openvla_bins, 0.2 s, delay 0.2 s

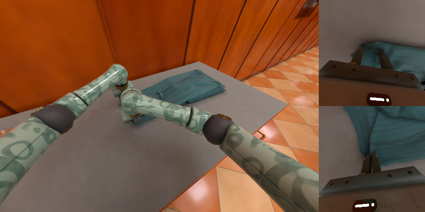R -123 68 554, -15 40 90, 88 -36 31, 5. L -212 -47 670, -10 50 86, 87 -37 32, 44. Base. Head 0 45. Camera 1219, 0 -71 -71

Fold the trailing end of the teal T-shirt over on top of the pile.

128 128 128 128 128 128 16 127 125 123 130 128 128 101 128 128 128 128 128
